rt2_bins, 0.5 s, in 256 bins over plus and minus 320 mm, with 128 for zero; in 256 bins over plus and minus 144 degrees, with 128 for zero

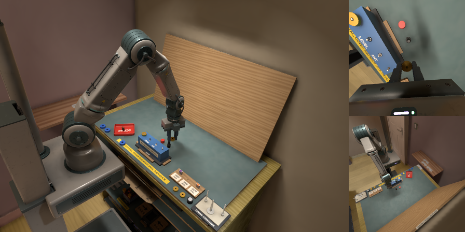R 481 -84 938, 0 0 -100, 95 -32 0, 26. Base. Camera -179 -739 1700, 59 58 -56, 73 -68 7

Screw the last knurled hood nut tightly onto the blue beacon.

0 110 127 128 128 128 185 255 128 128 128
